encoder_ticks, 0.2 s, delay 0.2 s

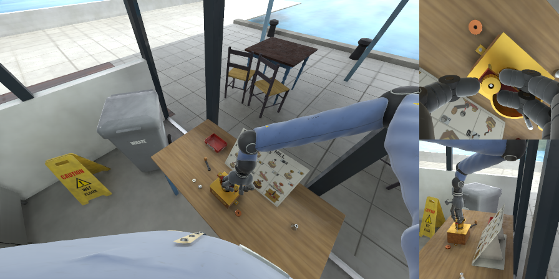R joints 85 21 -117 127 -68 -21 96, 467 -27 170, 0 1 -100, -12 99 1, 22, tips 0 -23 158, 15 22 160, -15 22 159. Torso joints 902. Camera 131 17 953, 61 19 -77, 29 -96 0
3015,2283,712,3489,1275,1807,3141,22,0,-23,158,15,22,160,-15,22,159,902

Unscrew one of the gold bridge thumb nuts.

3016,2279,710,3487,1272,1808,3137,13,0,-18,158,15,17,160,-15,18,159,902
